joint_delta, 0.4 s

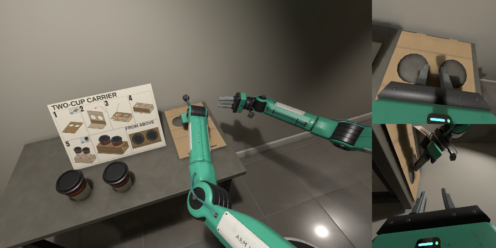R joints 48 16 -38 52 -44 39 162, 847 -82 89, 57 82 6, -18 5 98, 40. L joints 61 8 -53 49 -146 51 20, 897 86 21, 66 -17 -73, -24 -97 0, 29. Torso joints 595. Base. Camera 278 420 689, 63 -32 -71, -50 -86 -6

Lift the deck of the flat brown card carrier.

R500500500501500500500500 L471568504670488545536471 B500500500
